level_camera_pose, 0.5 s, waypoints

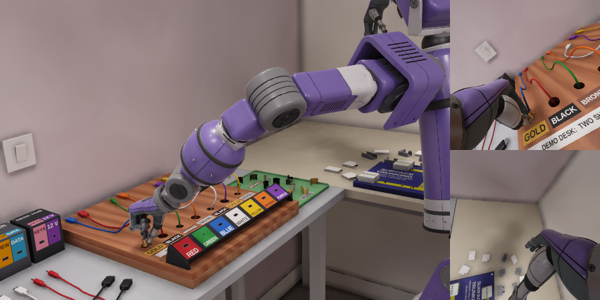R 520 207 1940, 9 88 -46, -22 47 85, 96, tips 15 -12 123, 21 106 124, 4 106 125, -13 107 122. L -216 580 1201, -17 98 9, 81 19 -56, 0, tips 15 -40 124, 16 -53 126, 7 -44 66, -10 -41 59. Base. Camera 645, -1 29 96, 100 5 0
R630552735509588454478547585096t500500500i500500500m500500500r500500500 L446645550483598509581519444000t500500500i500500500m500500500r500500500 B500500500

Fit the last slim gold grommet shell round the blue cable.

L445646551483598507582518445000t501493498i501506498
